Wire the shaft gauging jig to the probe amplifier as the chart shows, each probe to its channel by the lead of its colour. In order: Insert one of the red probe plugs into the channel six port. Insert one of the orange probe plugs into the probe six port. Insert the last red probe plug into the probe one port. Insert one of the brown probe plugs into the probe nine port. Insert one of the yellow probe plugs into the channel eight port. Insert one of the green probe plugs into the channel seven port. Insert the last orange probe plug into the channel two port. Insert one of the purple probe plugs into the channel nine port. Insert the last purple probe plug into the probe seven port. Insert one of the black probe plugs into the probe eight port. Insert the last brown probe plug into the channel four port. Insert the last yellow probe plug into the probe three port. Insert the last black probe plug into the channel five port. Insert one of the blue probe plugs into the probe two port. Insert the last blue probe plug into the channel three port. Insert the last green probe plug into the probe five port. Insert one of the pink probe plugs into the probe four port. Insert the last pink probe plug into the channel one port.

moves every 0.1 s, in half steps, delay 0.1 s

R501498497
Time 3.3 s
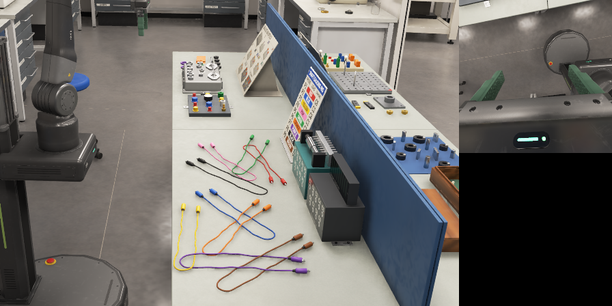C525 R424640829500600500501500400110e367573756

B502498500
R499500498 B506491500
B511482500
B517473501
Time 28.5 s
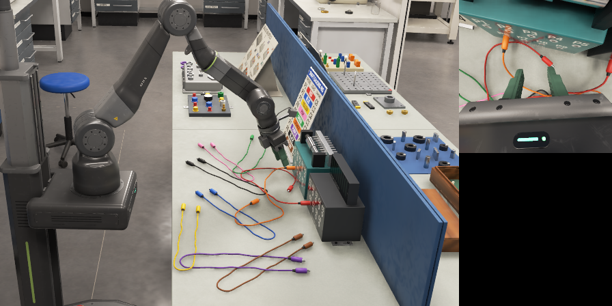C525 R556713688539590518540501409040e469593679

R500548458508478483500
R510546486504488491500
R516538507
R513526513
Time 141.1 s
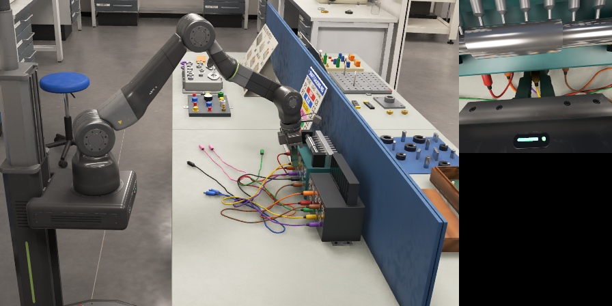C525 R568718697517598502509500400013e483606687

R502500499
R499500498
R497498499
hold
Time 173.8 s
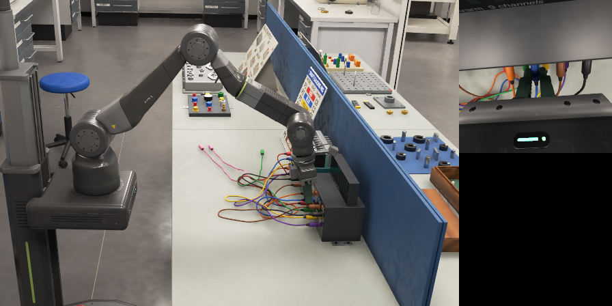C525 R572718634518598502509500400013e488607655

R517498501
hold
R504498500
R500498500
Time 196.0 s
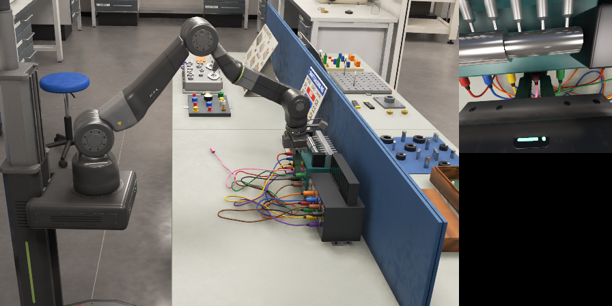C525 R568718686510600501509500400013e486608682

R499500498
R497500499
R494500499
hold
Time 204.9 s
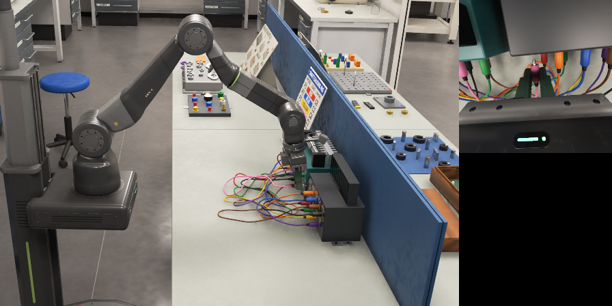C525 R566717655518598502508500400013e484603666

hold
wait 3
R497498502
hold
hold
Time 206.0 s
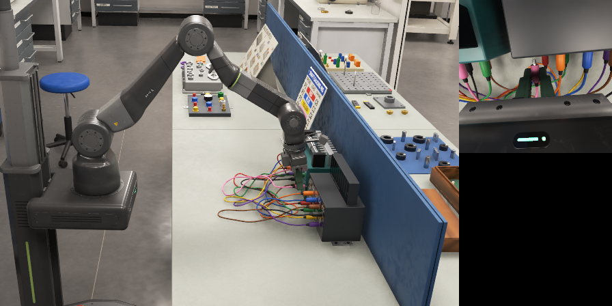C525 R567718655518598502508500400013e484603666

R510498501
R510498501
R510498501
R512498500
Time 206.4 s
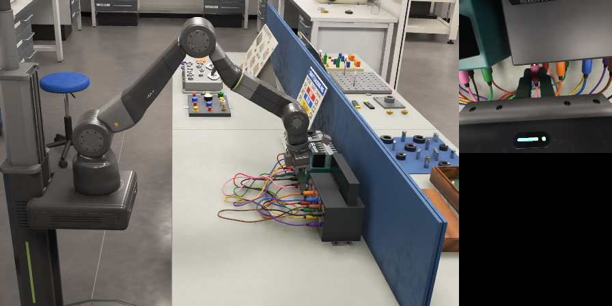C525 R569718655518598502508500400013e485605666

R514498501
R515498502
R517498501
hold
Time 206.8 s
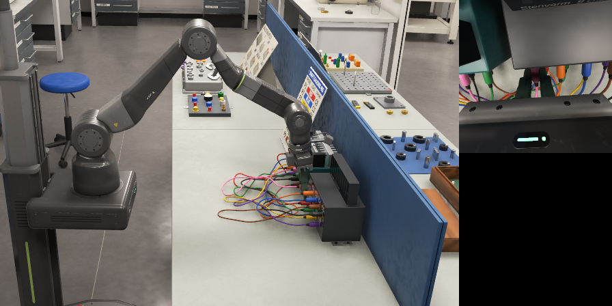C525 R570718655516599502508500400013e487606666

hold
R503498501
R500498500
R497498499
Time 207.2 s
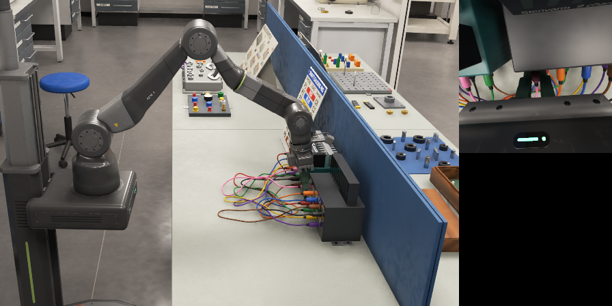C525 R571718655517598502508500400013e487606666

R496498500
hold
hold
R496498500500498500511
hold
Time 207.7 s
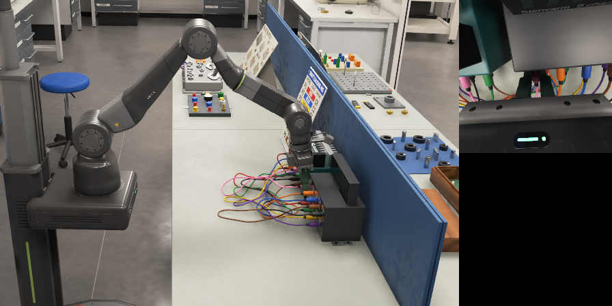C525 R571718655518598502508500400013e486606666

hold
hold
hold
hold
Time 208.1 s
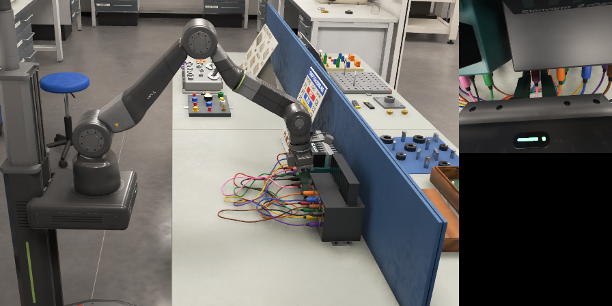C525 R571718655518598502509500400016e486605666

R499496498
R497486499
R487470498500502500505
R466446498500500493500
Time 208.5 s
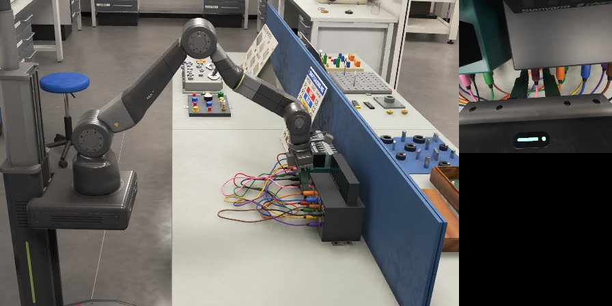C525 R571717655518598502509500400024e486605666

R443430495501500486510
R419430494501500478500
R401438493503500475509
R394442492504500472500
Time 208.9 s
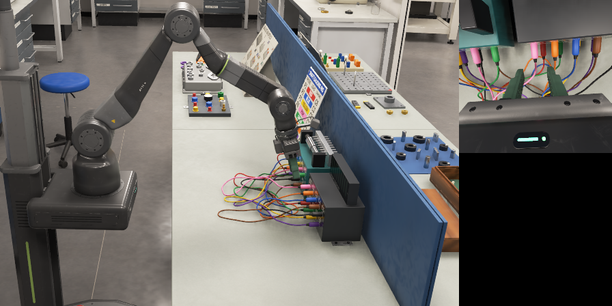C525 R563706655525597502509500400039e471592665

R395442490503500470509
R400446491501500471500
R411452494501500476503
R434464496501500483500
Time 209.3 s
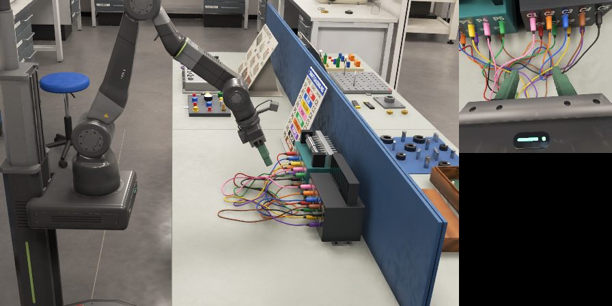C525 R541694653545589504509500400057e444578663

R456478497503500489500
R480490498501500494500
hold
hold
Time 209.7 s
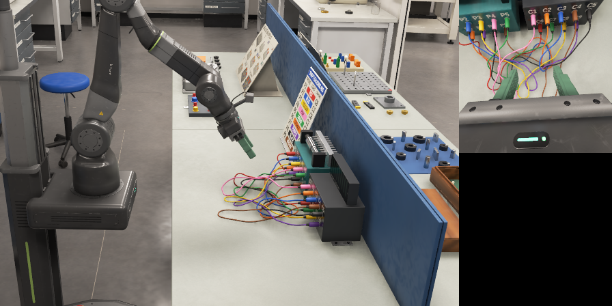C525 R528687652556583505509500400060e430574662

hold
hold
hold
hold
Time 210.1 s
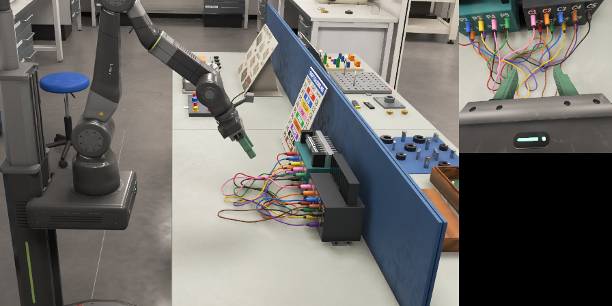C525 R528687652556583505509500400060e430574662

hold
hold
hold
hold
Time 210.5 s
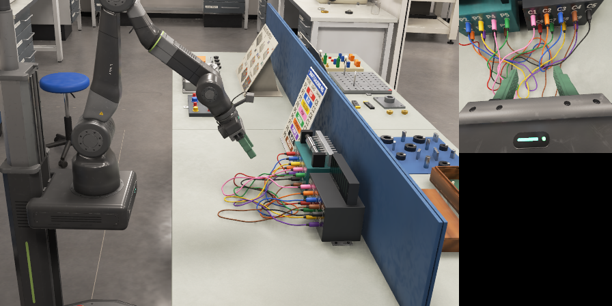C525 R528687652556583505509500400060e430574662

hold
hold
hold
hold
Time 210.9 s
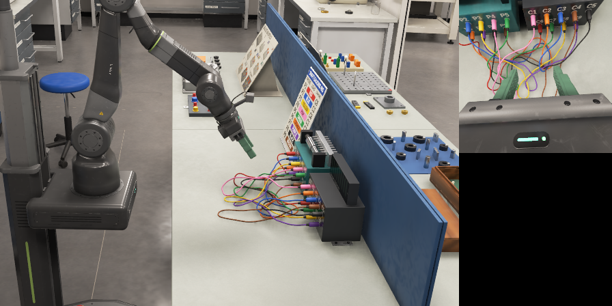C525 R528687652556583505509500400060e430574662

done
